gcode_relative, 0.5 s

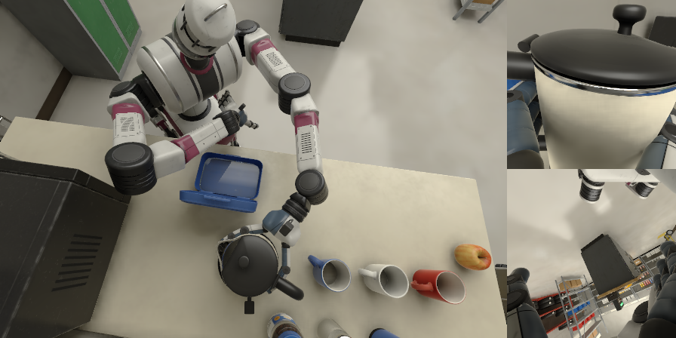R 360 90 822, -45 55 -70, -89 -27 36, 126, tips 0 -90 135, 23 89 137, 0 89 137, -23 89 137. L 853 -226 1057, 24 -96 -17, -97 -24 -2, 126, tips 0 86 138, 23 -56 147, 0 -59 146, -23 -61 146. Camera 822 -221 1633, -26 23 -94, 60 80 3

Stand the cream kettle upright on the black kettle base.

T2 G91 G1 X-0.6 Y-1.4 Z-22.7 A-0.7 B0.3 C-0.1 S112.2
